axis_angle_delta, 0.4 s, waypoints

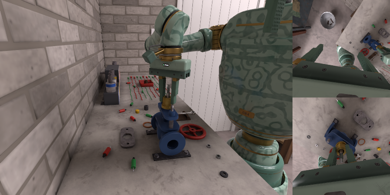R 497 -68 165, 0 0 -100, 47 -88 0, 27. L 513 232 356, 0 0 -100, 0 -100 0, 110. Base. Camera 771 288 334, -45 -82 -35, -88 48 0

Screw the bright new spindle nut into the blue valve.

right position: 0.0 -0.1 -0.1; rotation: -0.05 -0.04 1.00 3.0; gripper: 4.3
left position: 0.0 0.0 0.0
base: 0.0 0.0 0.0
